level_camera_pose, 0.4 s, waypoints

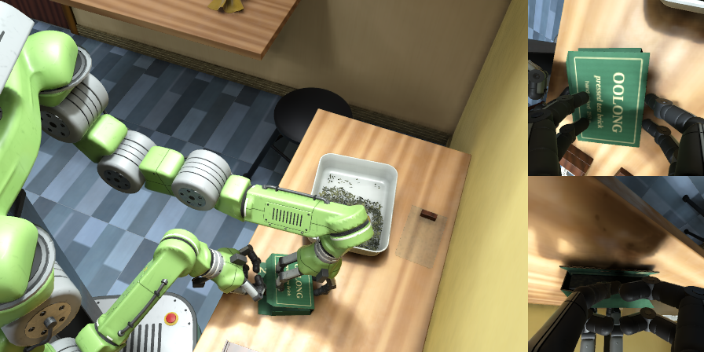R -13 1090 520, 64 76 13, -19 0 98, 0, tips 1 1 147, 18 11 109, -18 11 108, -18 -11 108. L 76 1077 510, -33 95 0, 95 33 2, 68, tips 18 43 147, 18 -41 147, -18 -43 146, -18 43 147. Base. Camera 1907, 0 80 60, 100 0 0
R497773380564576513481500598000t500500500i500500500m500500500r500500500 L519769377467595500595533502068t500500500i500500500m500500500r500500500 B500500500

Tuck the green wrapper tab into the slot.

R499772380564575513481500598000t498498500 L519770377467595500595533502070i500498500m500501500
